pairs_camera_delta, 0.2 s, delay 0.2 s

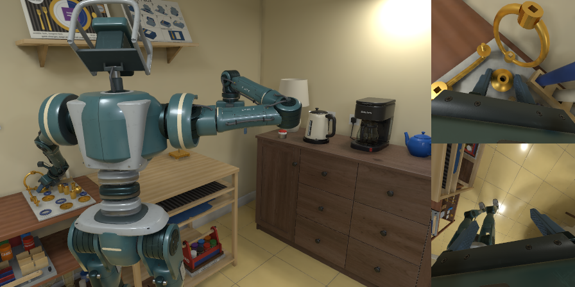R 61 -54 1185, 1 96 29, 99 3 -14, 110. L -940 244 1581, -67 63 38, 26 -28 92, 47. Base. Camera 696, -2 -96 -28

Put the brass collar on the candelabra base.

R: position x=+0 y=+0 z=+0 | L: position x=-1 y=-49 z=-14 grip=-12 | base forward=+0 left=+0 turn_left=+0.0
